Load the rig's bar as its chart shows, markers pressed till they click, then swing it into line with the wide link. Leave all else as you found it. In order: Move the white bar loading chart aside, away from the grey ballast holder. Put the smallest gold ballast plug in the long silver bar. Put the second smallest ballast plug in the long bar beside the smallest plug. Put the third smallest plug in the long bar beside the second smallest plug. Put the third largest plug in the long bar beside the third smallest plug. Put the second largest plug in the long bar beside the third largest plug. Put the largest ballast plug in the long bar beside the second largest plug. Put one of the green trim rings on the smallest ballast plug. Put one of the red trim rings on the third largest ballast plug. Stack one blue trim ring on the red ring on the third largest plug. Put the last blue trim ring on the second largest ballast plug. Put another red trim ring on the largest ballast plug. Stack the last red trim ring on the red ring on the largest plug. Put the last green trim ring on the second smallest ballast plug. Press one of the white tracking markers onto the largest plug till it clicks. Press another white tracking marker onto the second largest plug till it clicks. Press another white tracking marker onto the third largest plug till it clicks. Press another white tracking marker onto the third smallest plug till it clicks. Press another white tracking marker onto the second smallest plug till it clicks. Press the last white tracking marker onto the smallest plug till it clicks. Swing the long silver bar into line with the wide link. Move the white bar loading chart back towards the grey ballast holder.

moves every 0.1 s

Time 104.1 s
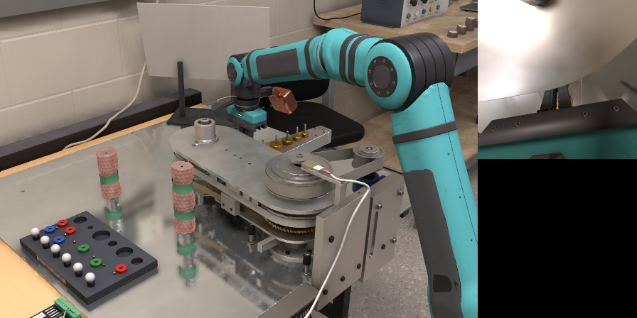C526 R501669593500600500435500576005

hold
hold
hold
R501499499500500500515
hold
hold
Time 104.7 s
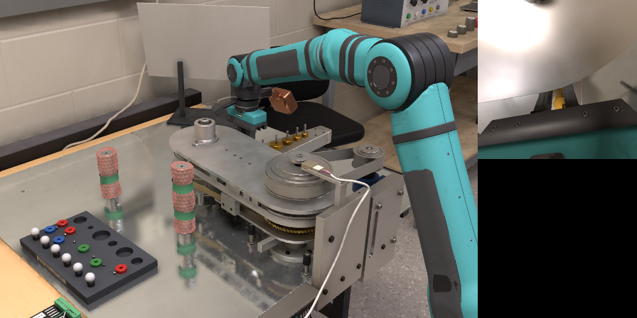C526 R501669593500600500435500576020

hold
R501498499
R501495499
R501484499
R501469499
R500452499
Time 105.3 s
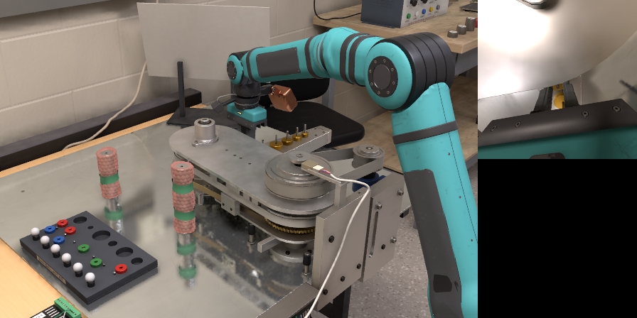C526 R501666593500600500435500576020

R498437496
R494430492500500500511
R488427486
R480432477
R471441467
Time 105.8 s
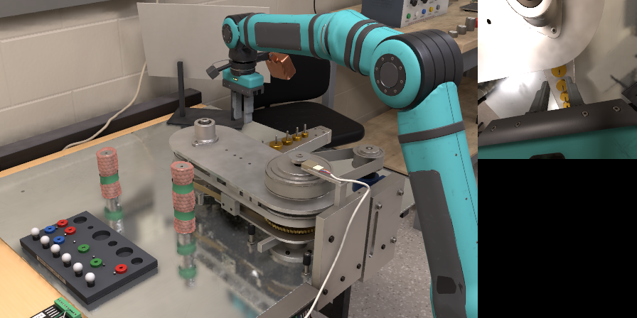C526 R497641589500600500435500576031

R462457457
R454474450
R451487446
R449494444
R448496443
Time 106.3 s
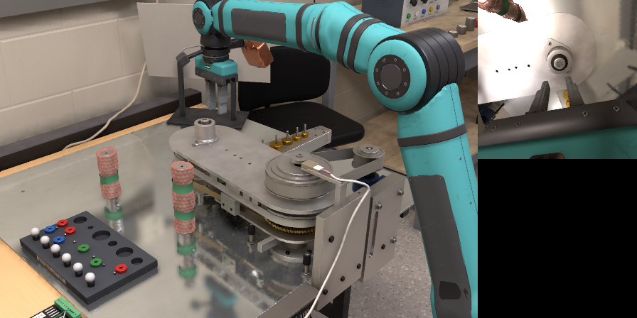C526 R480630571501600500435500576031

R448498442
R448498442
R448498442
R448499442
R447500442
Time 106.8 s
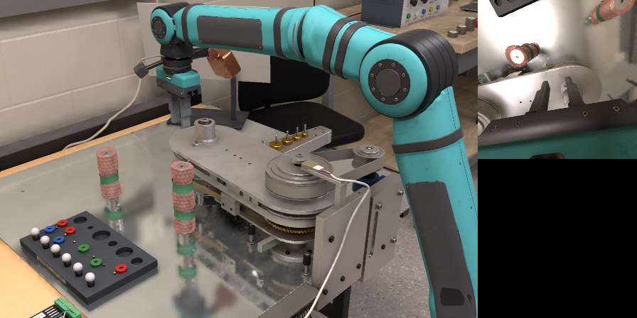C526 R460630549501600500435500576031

R447502442
R448504443
R448507443
R449511444
R449516444
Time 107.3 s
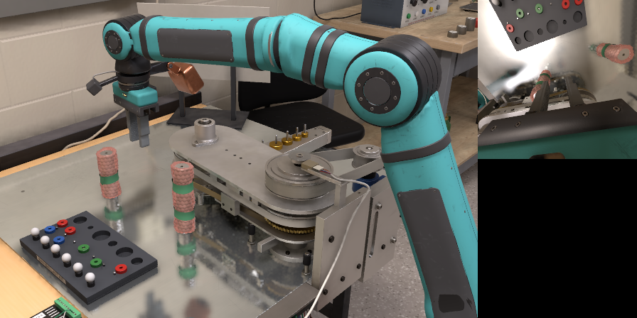C526 R440632526501600500435500576031

R450521445
R452528447
R455536450
R460545456
R465554462
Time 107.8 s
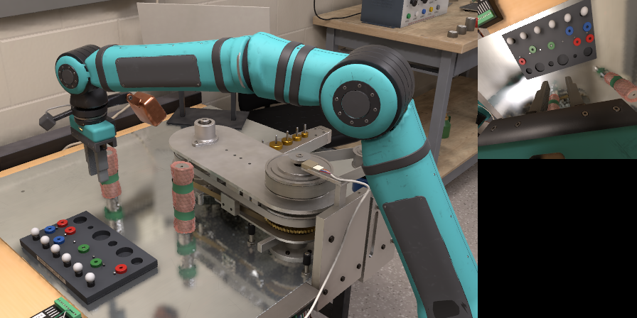C526 R421644506501600500435500576031

R473560469
R480564476
R488560484500500501500
R493549491
R497534495
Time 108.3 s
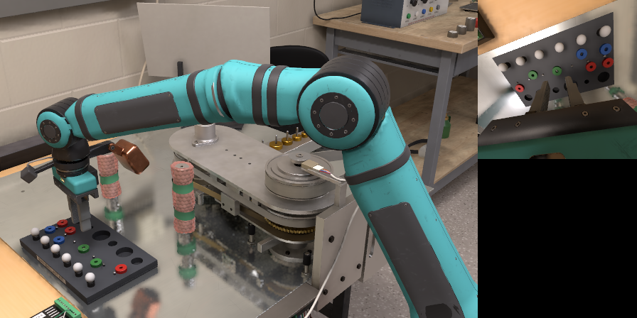C526 R413668497500600500435500576031

R500520498
R501509499
hold
hold
hold
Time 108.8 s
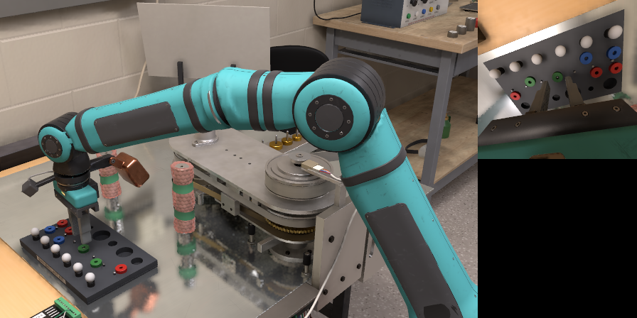C526 R413673497500600500435500576031

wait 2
R501501499
R501505499
R501512500
R500518500
R500518500
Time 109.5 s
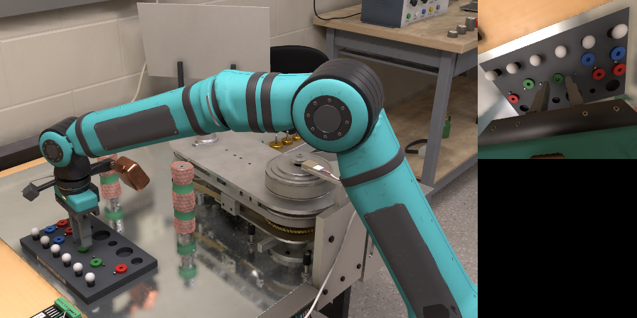C526 R413677497500600500435500576031

R501515499
R501509499
hold
hold
R501500500
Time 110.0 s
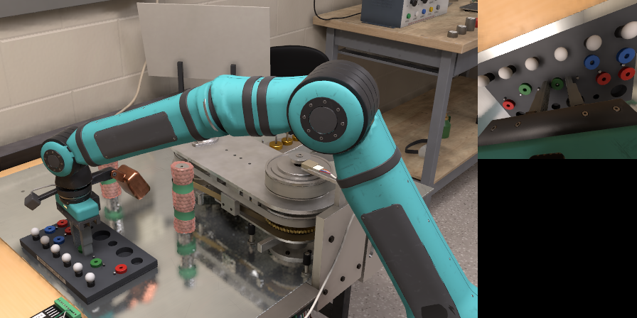C526 R413681497500600500435500576031

R501499500500500500469
hold
hold
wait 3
R501496499
R501491499
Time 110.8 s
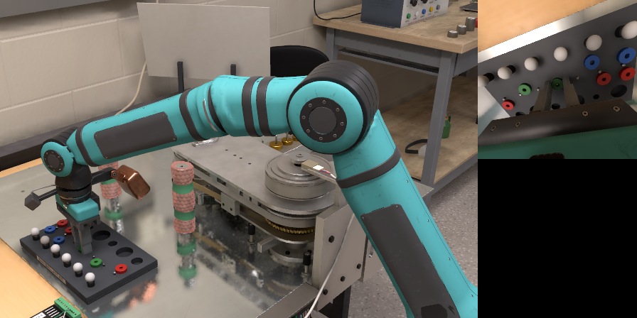C526 R413681497500600500435500576023

R502476500
R503460501
R506444505
R511433509
R517429516
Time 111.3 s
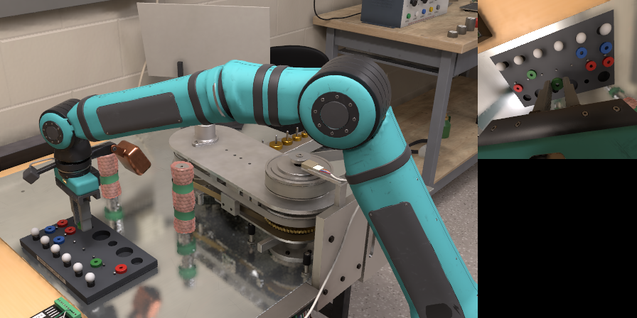C526 R415664499500600500435500576023

R524429521
R531434529
R537440534
R542448540
R547455544
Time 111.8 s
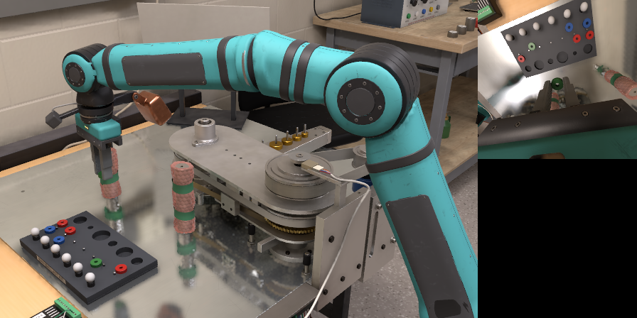C526 R427641511500600500435500576023

R550462547
R553469550
R555475551
R556480552
R556485553
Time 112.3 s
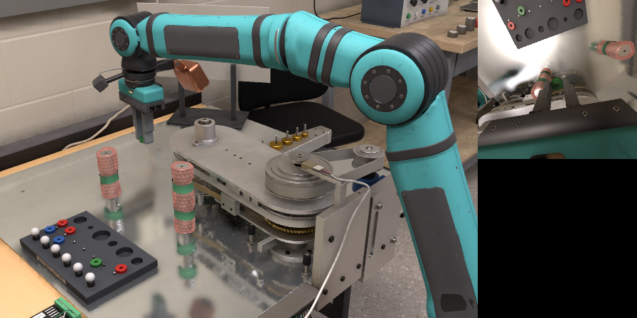C526 R447630531500600499435500576023

R557488554
R557492554
R557495554
R557497554
R557498554
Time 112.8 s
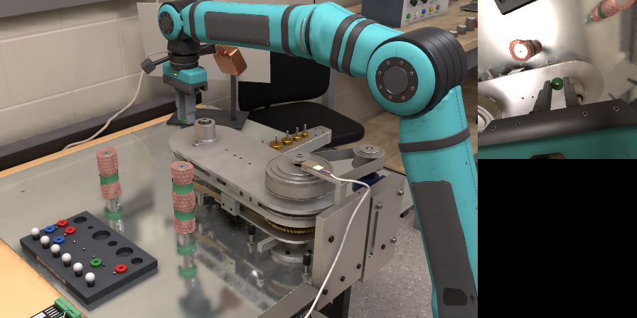C526 R468628553500600499435500576023

R557498554
R557498555
R558498555
R558499555
R558500554
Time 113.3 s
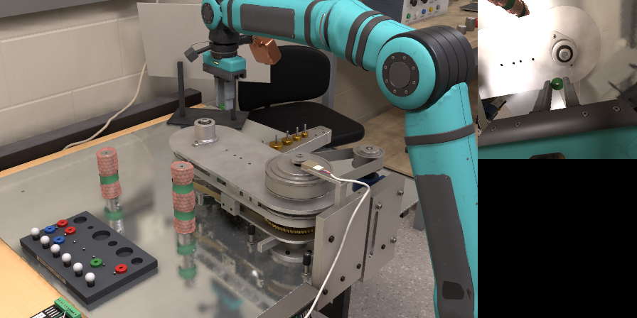C526 R489628575500600499435500576023

R557500554
R557501554
R557503554
R557506554
R557507554
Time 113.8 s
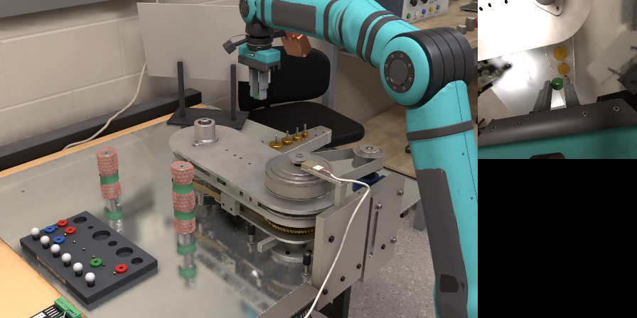C526 R510629596500600499435500576023

R557511553
R556514553
R555520551
R553525550
R551533547
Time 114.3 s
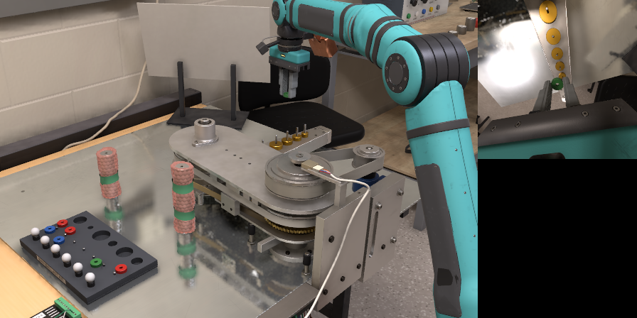C526 R531637617500600499435500576023

R547541544
R539550536
R530555528
R519550517
R511540509
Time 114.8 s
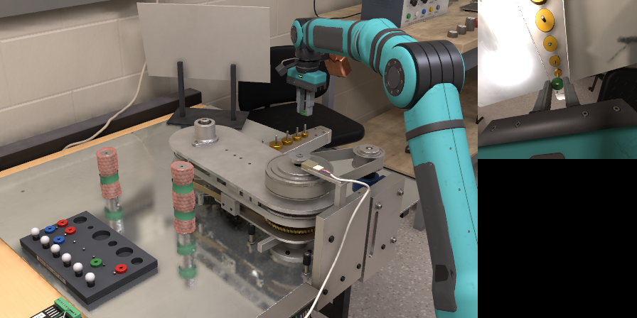C526 R543656629500600499435500576023

R505526503
R503514501
R502507500
hold
hold
